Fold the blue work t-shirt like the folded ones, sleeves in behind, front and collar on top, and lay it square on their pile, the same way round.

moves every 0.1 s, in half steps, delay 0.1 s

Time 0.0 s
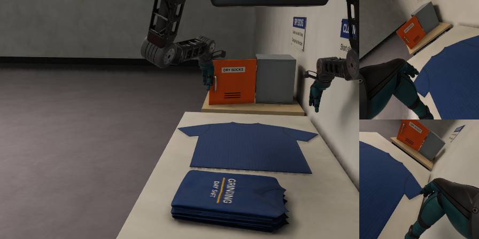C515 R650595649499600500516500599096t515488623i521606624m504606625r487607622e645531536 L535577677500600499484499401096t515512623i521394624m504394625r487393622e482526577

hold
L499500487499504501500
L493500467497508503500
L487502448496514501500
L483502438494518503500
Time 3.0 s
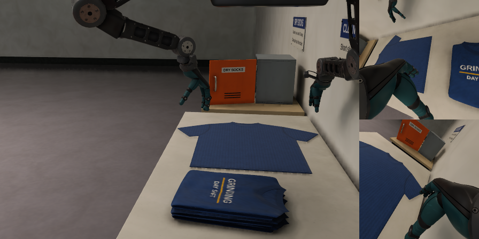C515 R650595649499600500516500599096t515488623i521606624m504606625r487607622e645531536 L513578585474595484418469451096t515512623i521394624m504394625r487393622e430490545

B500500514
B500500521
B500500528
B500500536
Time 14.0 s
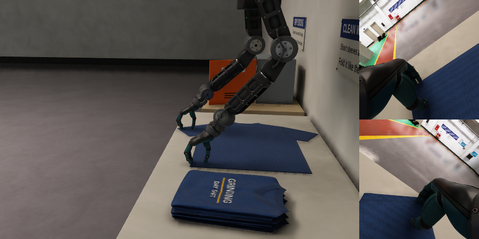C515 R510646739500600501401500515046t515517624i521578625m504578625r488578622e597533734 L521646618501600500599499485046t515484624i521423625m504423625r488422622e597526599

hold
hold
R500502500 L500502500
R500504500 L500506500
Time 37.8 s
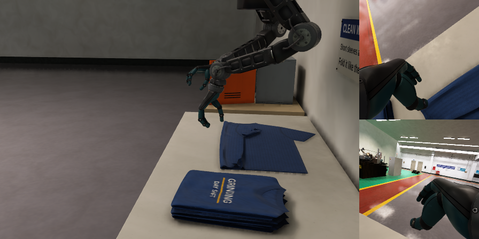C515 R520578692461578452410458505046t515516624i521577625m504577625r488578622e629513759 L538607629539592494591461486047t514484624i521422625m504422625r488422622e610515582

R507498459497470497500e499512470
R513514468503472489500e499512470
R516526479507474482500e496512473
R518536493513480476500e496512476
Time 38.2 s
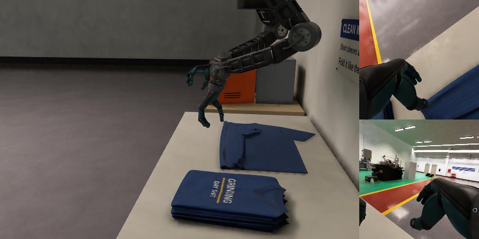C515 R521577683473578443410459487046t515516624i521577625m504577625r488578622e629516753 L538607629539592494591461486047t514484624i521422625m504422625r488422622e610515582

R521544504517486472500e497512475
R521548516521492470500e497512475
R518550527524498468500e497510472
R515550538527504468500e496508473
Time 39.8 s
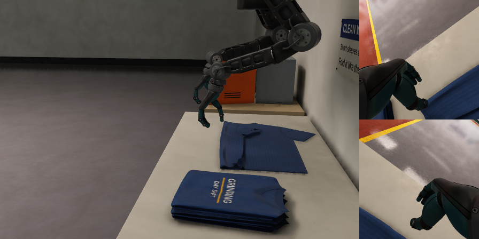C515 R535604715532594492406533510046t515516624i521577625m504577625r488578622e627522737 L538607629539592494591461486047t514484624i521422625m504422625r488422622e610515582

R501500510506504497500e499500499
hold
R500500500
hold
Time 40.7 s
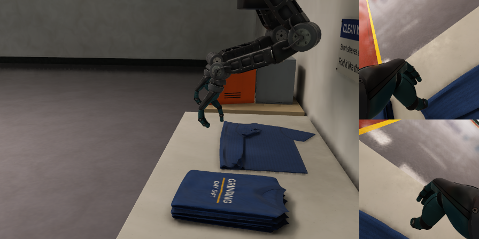C515 R536607718532595495407532515043t515519624i521576625m504577625r488575622e627522736 L538607629539592494591461486047t514484624i521422625m504422625r488422622e610515582

R518552510501500513500t500498501i500499501
R518554510503500514500t500507499i500496500m500498500
R518556510503500514500t499496500i500501500m500499500e504498504
R520556511503500514500t500497500e500500514
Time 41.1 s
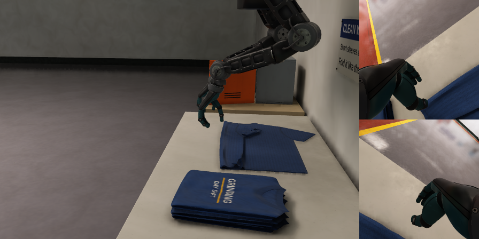C515 R539617720523597496404524516034t515524624i521572626m504574625r488574622e629520736 L538607629539592494591461486047t514484624i521422625m504422625r488422622e610515582

R518554513503500514500e499500507
R518550510501500513500e497502497
R516544507501500510500e496502499
R511534509500500508500
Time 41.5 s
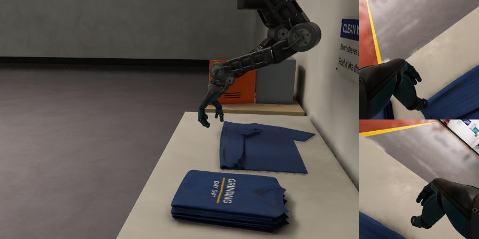C515 R543628722514599498402514516037t515521624i521573625m504573625r488574622e629520737 L538607629539592494591461486047t514484624i521422625m504422625r488422622e610515582

R507520504
hold
R499500499501500501500
hold
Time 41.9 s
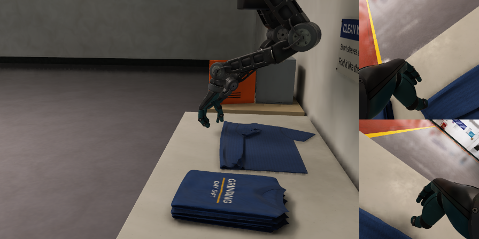C515 R544633723510599498402511516037t515521624i521573625m504573625r488574622e628521737 L538607629539592494591461486047t514484624i521422625m504422625r488422622e610515582

hold
hold
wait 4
L500498500
R500502500e493496499 L500490500e499492499
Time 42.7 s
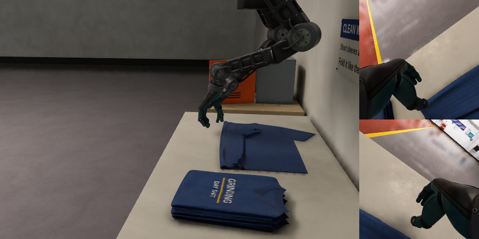C515 R544633723510599498402510516037t515521624i521573625m504573625r488574622e628521736 L538607629539592494591461486047t514484624i521422625m504422625r488422622e610515582

Re486488494 L500480500e499480499
Re480482489 L500472500e497470500
R499500501e479478484 L500468500e497466500
Re477478483 L500466500e499466501
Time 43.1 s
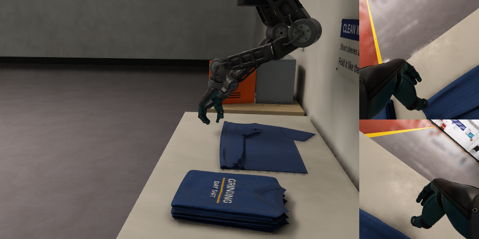C515 R544633723510599498402510516037t515521624i521573625m504573625r488574622e626519735 L538602629539592494591461486047t514484624i521422625m504422625r488422622e610511582

Re479480484 L500468500e499468501
Re482482487 L500472500e499472501
R501498499e487486490 L500480500e500480500
Re494492494
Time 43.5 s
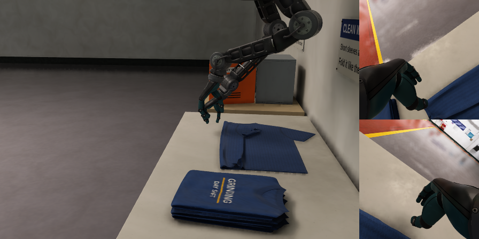C515 R544633723510599498402510516037t515521624i521573625m504573625r488574622e622515732 L538596629539592494591461486047t514484624i521422625m504422625r488422622e610505582

L500498500
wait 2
R500500500
hold
B500500498
B500500495
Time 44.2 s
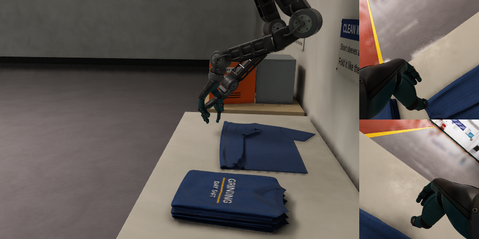C515 R544633723510599498402510516037t515521624i521573625m504573625r488574622e621514731 L538595629539592494591461486047t514484624i521422625m504422625r488422622e610503582

B500500491
B500500487
B500500483
B500500479
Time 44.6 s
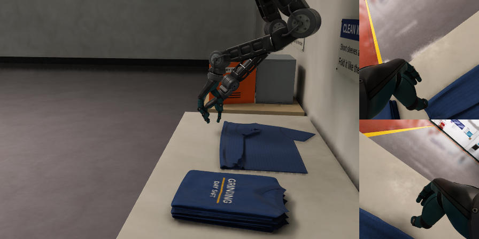C515 R545633724510599498402510518037t515521624i521573625m504573625r488574622e623514730 L537595630539592493591461484047t514484624i521422625m504422625r488422622e608503581

B500500475
B500500472
B500500468
B500500464
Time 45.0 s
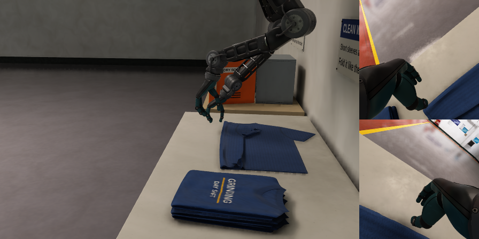C515 R549633727510599497404510525037t515521624i521573625m504573625r488574622e627514727 L535595633538592491589461477047t514484624i521422625m504422625r488422622e602503580

B500500460
B500500456
B500500453
B500500449
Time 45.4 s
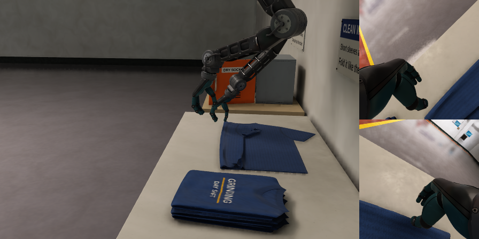C515 R556633730509599496407510536037t515521624i521573625m504573625r488574622e634514722 L531595639537592486586461468047t514484624i521422625m504422625r488422622e593503579

B500500446
B500500443
B500500440
B500500437
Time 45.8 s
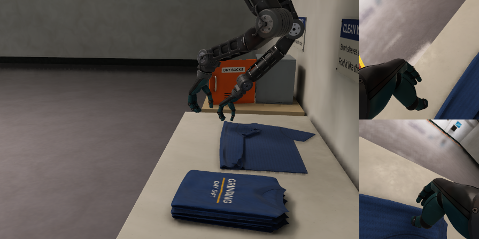C515 R566633734509599495413510549037t515521624i521573625m504573625r488574622e641514714 L528595647534592481580461455047t514484624i521422625m504422625r488422622e580503578

B500500433
B500500431
B500500428
B500500426
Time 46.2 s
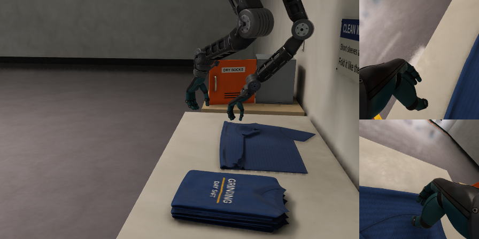C515 R579633736508599493424510564037t515521624i521573625m504573625r488574622e649514703 L525595658530592475571461441047t514484624i521422625m504422625r488422622e563503581

B500500423
B500500421
B500500419
B500500417
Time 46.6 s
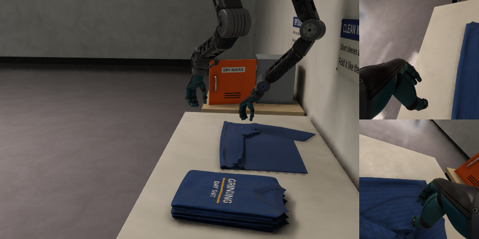C515 R594633735506599492440510579037t515521624i521573625m504573625r488574622e656514688 L525595671524592469556461427047t514484624i521422625m504422625r488422622e545503587

B500500415
B500500413
B500500412
B500500411
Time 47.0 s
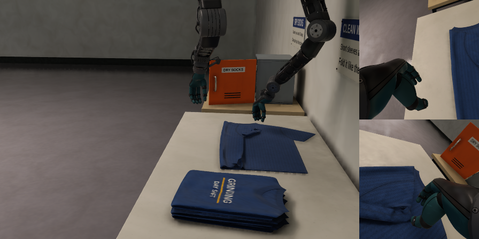C515 R611633731504599491460510591037t515521624i521573625m504573625r488574622e659514670 L528595685516592464537461416047t514484624i521422625m504422625r488422622e528503598

B500500410
B500500408
B500500407
B500500407
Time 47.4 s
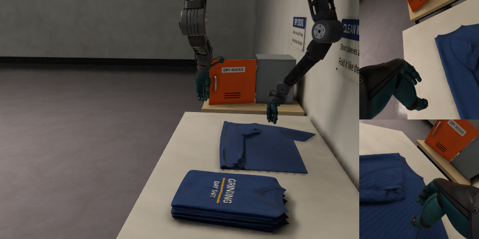C515 R626633722501599490485510598037t515521624i521573625m504573625r488574622e658514651 L534595698506592461515461409047t514484624i521422625m504422625r488422622e512503615

B500500407
B500500406
B500500406
B500500406
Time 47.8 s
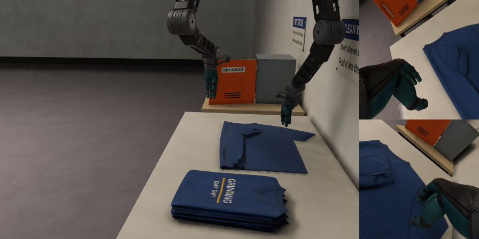C515 R639633709499599490511510599037t515521624i521573625m504573625r488574622e651514632 L545595710496592461490461409047t514484624i521422625m504422625r488422622e501503636

B500500406
B500500406
B500500407
B500500408
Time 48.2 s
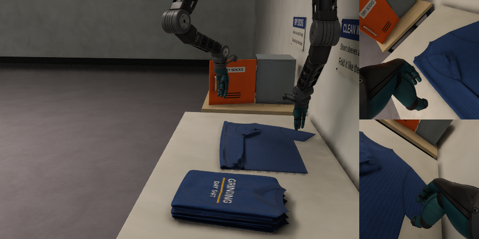C515 R649633692496599491537510592037t515521624i521573625m504573625r488574622e640514615 L558595719486592463466461414047t514484624i521422625m504422625r488422622e496503659

B500500409
B500500409
B500500411
B500500412
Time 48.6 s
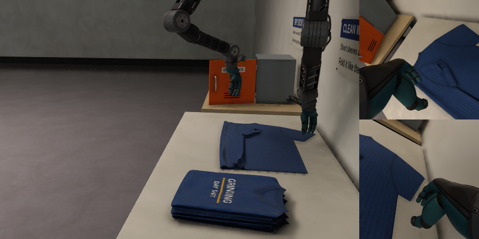C515 R653633675494599492560510580037t515521624i521573625m504573625r488574622e625514603 L572595724477592468445461426047t514484624i521422625m504422625r488422622e497503681

B500500414
B500500415
B500500418
B500500420
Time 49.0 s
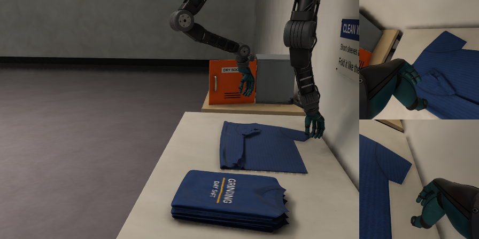C515 R653633657492599494577510563037t515521624i521573625m504573625r488574622e608514595 L587595725470592475429461442047t514484624i521422625m504422625r488422622e504503702

B500500422
B500500423
B500500426
B500500429
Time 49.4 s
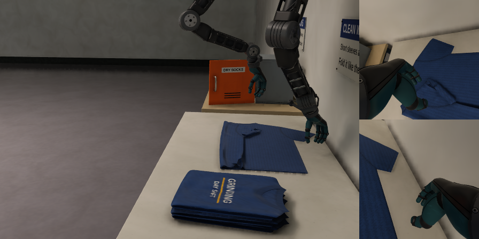C515 R650633642491599496589510544037t515521624i521573625m504573625r488574622e591514591 L600595723465592482418461459047t514484624i521422625m504422625r488422622e514503719

B500500432
B500500434
B500500437
B500500440
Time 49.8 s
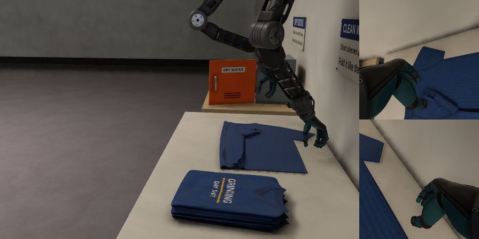C515 R644633630490599498596510525037t515521624i521573625m504573625r488574622e576514591 L611595719462592490411461476047t514484624i521422625m504422625r488422622e526503732

B500500444
B500500447
B500500450
B500500454
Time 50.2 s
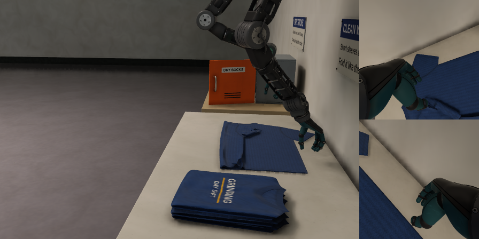C515 R637633621490599499599510509037t515521624i521573625m504573625r488574622e564514593 L619595713461592496409461491047t514484624i521422625m504422625r488422622e537503740

B500500457
B500500461
B500500465
B500500469
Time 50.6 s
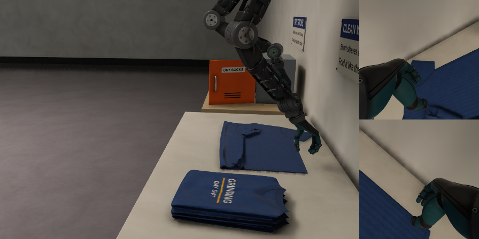C515 R631633614490599501599510497037t515521624i521573625m504573625r488574622e555514596 L625595709461592501408461502047t514484624i521422625m504422625r488422622e547503746

B500500472
B500500476
B500500480
B500500484
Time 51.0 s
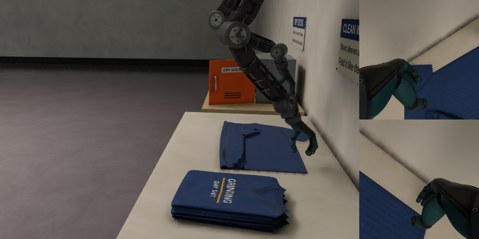C515 R627633611490599501599510489037t515521624i521573625m504573625r488574622e550514599 L628595705461592504409461510047t514484624i521422625m504422625r488422622e553503748

B500500488
B500500492
hold
hold
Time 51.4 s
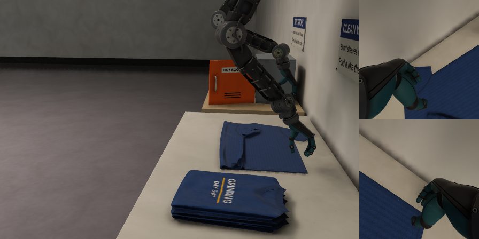C515 R625633609490599502598510485037t515521624i521573625m504573625r488574622e547514600 L629595704461592505409461513047t514484624i521422625m504422625r488422622e557503750

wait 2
R500498500e494504494 L500506500e500506500
Re487510490 L500516500e500516500
Re480516486 L500526500e500528500
Re477520483 L500532500e500534500
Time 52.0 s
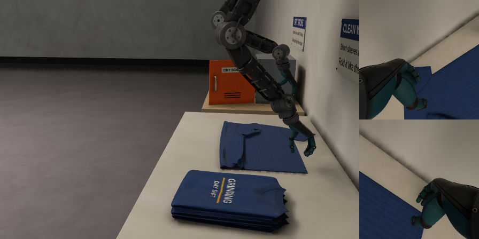C515 R625633609490600502598510485037t515521624i521573625m504573625r488574622e546514600 L629597704461592505409461513047t514484624i521422625m504422625r488422622e557505750

Re477522483 L500534500e500536500
Re480522483 L500534500e500534500
R500500500e483520486 L500530500e500530500
R500502500e489516491 L500522500e500524500
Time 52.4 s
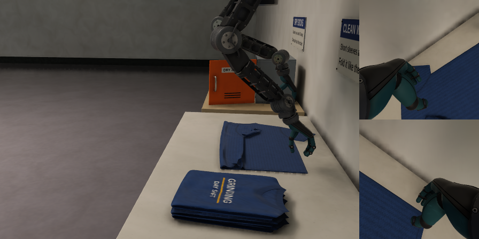C515 R624633609490599502598510485037t515521624i521573625m504573625r488574622e542519596 L629604704461592505409461513047t514484624i521422625m504422625r488422622e557512750

Re493508496 L500512500
hold
hold
L503504500t501497500i500501500m500501500r500501500
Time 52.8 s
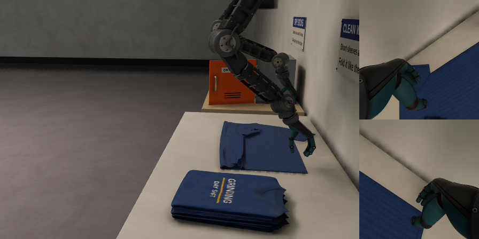C515 R624633609490599502598510485037t515521624i521573625m504573625r488574622e540521595 L629607704461592505409461513047t514484624i521422625m504422625r488422622e557515750

R500502497 L511512503499500496500t501495500i500502500r500504500
R500506494500500497500 L524522507499500493500t501486498i500507499m500504499
R499508493 L534532509499500490500t500496500i500502500m500501500
R497510492500500497500 L541538510499500487500t501488497i500507499m500505499
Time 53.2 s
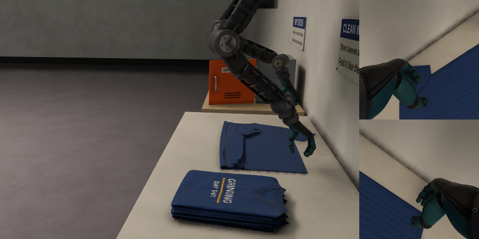C515 R624633608491600502598509485037t515521624i521573625m504573625r488574622e541521595 L632609704463593505408463513038t515478624i521425625m504424625r488426622e558516750

R497510489499500496500 L545542511499500484500t500506501i500500501m500502501
R497512489499500496500 L549546513497500483500
R497514492499500496500 L554548514497502483500
R499514487499500496500 L555552516497502483500i500499500
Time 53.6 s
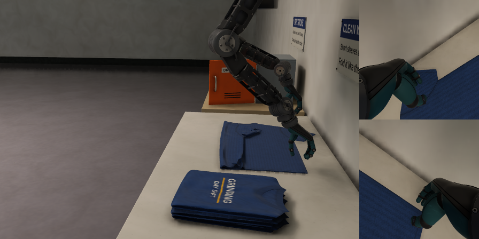C515 R624635607493600501599507485037t515521624i521573625m504573625r488574622e541521597 L641618706473596504405472514035t516477624i521428626m504427625r488426622e563519749

R499514487499500496500 L557552514497500483500
R499512487499500496500 L554552514497500483500
R497512489501502496500 L552550513497500483500e541522487
R496512490501500496500 L551548514497500483500e547520496
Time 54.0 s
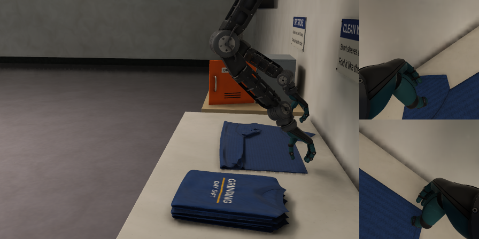C515 R624638604496600500599504485037t515521624i521573625m504573625r488574622e542522599 L653628709484599502402484515038t515480624i521427626m504427626r488426622e571524747

R497512489499500496500 L548544511499500484500e545518492
R499510490 L544540510499500484500
R496510493500500497500 L537536509499500487500
R497508492500500497500 L530530507499500490500
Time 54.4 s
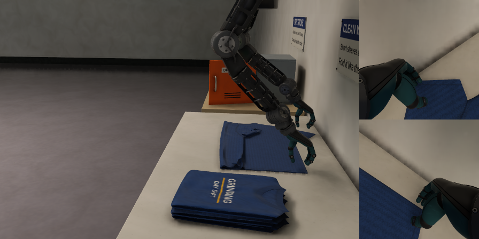C515 R623640602499600500599501485037t515521624i521573625m504573625r488574622e542522602 L663637712495600501401495515038t515480624i521427626m504427626r488426622e580528744

L520516506
R500502500
hold
hold
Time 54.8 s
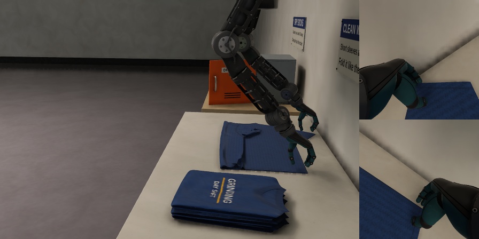C515 R623641601500600500599500485037t515521624i521573625m504573625r488574622e543523603 L668641713500600500401500515038t515480624i521427626m504427626r488426622e584530741

R500508500 L500510500
R499518499 L500520500499502499500
R499524499 L500526500
R497522500 L501522501
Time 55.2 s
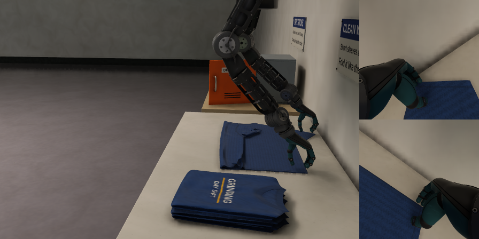C515 R623643601500600500599500485037t515521624i521573625m504573625r488574622e544523604 L667643713500600500401500516038t515480624i521427626m504427626r488426622e585530740

L500514500
hold
R501500499
L500500500
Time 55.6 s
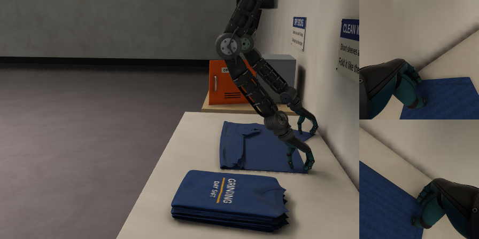C515 R622646601500600500599500485037t515521624i521573625m504573625r488574622e546524606 L668646713500600500401500516038t515480624i521427626m504427626r488426622e587531738

hold
R500502500 L500502500
R500504500 L500504500
R500506500 L500506500
R500506500 L500506500
